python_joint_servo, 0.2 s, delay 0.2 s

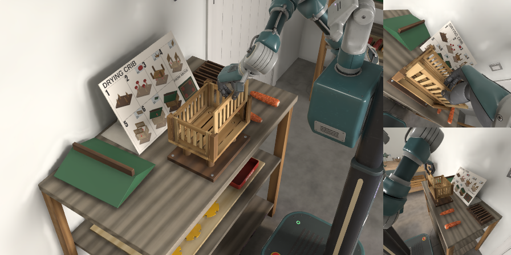R joints 137 -11 -92 98 102 -93 98, 337 206 1117, -1 -23 -97, 100 6 -2, 4, tips 16 39 124, 22 58 124, 4 58 122, -10 40 66, -22 39 60. Torso joints 644. Base. Camera -251 1228 2063, 43 -59 -68, -81 -58 -2
arm.servo_j([2.388, -0.196, -1.602, 1.718, 1.774, -1.620, 1.714])
arm.gripper.move(0.004)
arm.move_thumb(0.016, 0.039, 0.124)
arm.move_index(0.022, 0.058, 0.124)
arm.move_middle(0.004, 0.058, 0.122)
arm.move_ring(-0.010, 0.040, 0.066)
arm.move_little(-0.022, 0.039, 0.060)
torso.move(0.644)
base.move(0.000, 0.000, 0.000)

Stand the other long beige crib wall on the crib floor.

arm.servo_j([2.292, -0.212, -1.636, 1.796, 1.679, -1.598, 1.821])
arm.gripper.move(0.000)
arm.move_thumb(0.016, 0.049, 0.121)
arm.move_index(0.021, 0.053, 0.122)
arm.move_middle(0.004, 0.054, 0.121)
arm.move_ring(-0.010, 0.041, 0.066)
arm.move_little(-0.021, 0.039, 0.060)
